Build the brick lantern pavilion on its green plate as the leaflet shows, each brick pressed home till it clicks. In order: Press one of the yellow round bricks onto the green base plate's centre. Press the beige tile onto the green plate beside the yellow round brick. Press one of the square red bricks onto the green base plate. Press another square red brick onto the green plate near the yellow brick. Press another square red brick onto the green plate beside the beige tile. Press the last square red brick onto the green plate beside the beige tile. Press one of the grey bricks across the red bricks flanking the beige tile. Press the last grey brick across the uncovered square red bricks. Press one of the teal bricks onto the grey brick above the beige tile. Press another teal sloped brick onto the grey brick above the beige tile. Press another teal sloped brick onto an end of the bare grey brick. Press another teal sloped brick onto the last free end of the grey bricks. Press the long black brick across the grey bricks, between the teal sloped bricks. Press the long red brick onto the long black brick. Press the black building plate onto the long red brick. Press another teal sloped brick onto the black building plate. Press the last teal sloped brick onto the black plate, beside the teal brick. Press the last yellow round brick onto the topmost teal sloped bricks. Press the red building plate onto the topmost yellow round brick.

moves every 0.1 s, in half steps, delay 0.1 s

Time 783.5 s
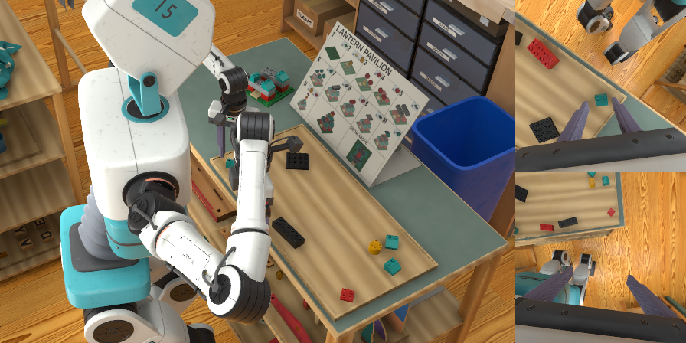C544 R507774486500600500525500403128e501736417 L495840607500600500404500526055e452772669

L493528499
L496528500
L498520501
L500512500500500500493
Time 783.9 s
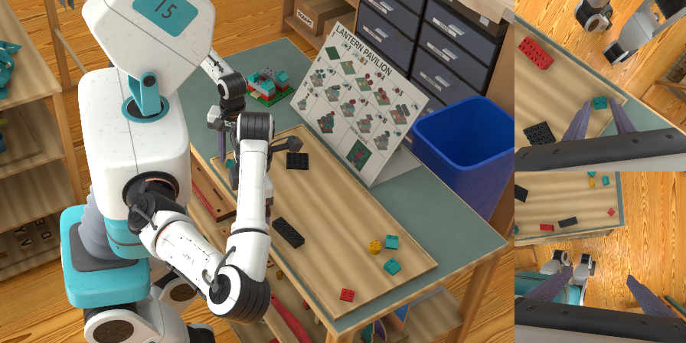C544 R507774486500600500525500403128e501736417 L495845607500600500404500527045e451773669

L500508500
hold
hold
L500500500500500500462
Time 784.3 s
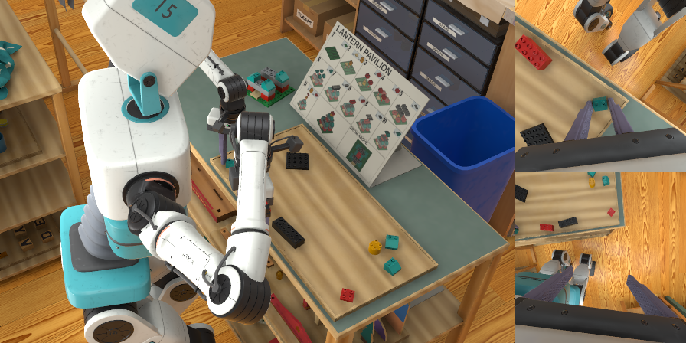C544 R507774486500600500525500403128e501736417 L495846607500600500404500527038e451774669

hold
hold
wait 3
L500488500
L500472500500498500500
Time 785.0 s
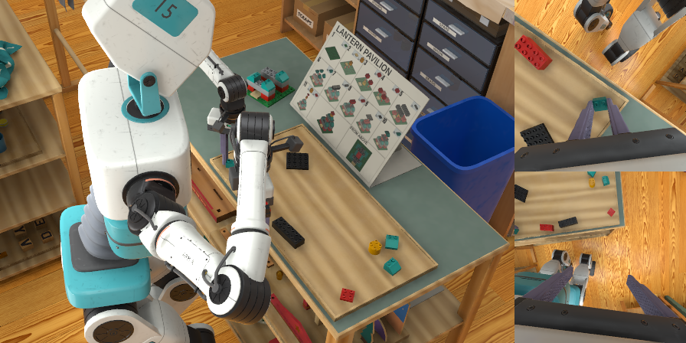C544 R507774486500600500525500403128e501736417 L494846607500600500404500527030e451774669

L500448504500494500500
L502426512500488500500
L509422536500480500500
L517432562501476502500
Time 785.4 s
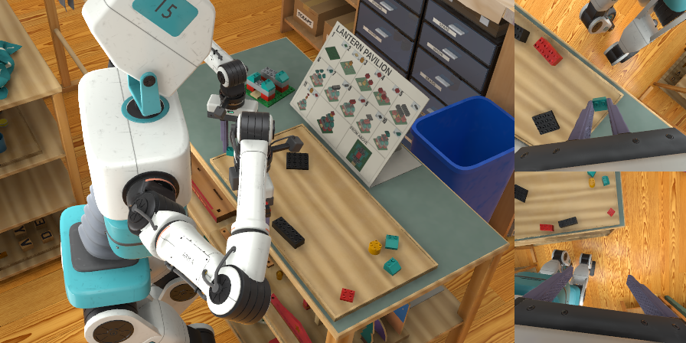C544 R507774486500600500525500403128e501736417 L495833609501600500402501521030e451770669

L520452580499474503500
L523468590500472500500
L525480596500472500500
L526490598502474499500
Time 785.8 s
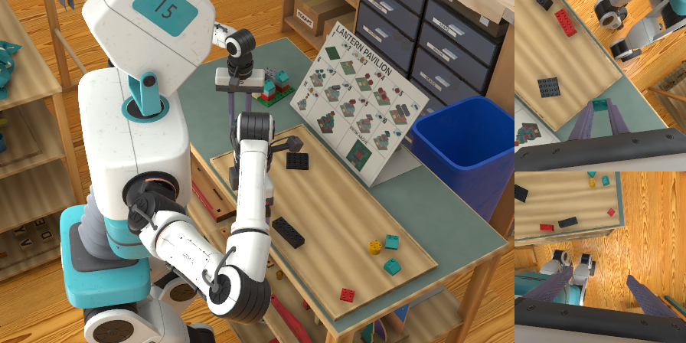C544 R507774486500600500525500403128e501736417 L500823627500600499400500500030e441765672

L527496600502474499500
L527498600502474499500
L526500598502474499500
L526502598502472499500
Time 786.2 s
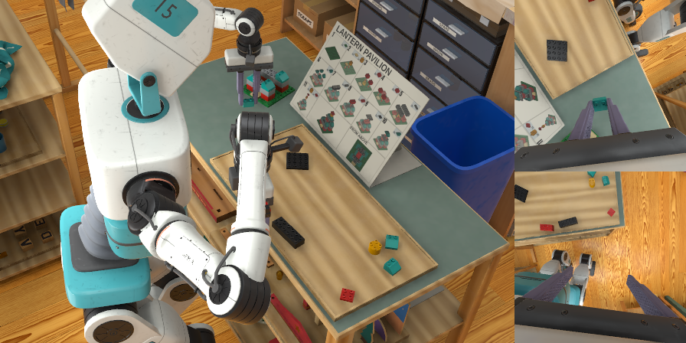C544 R507774486500600500525500403128e501736417 L506822649500600499402500480030e435764673

L527502600502472499500e507496501
L527500600503474501500e513496499
L527500600502474499500e522498499
L527502597502474499500e529496498
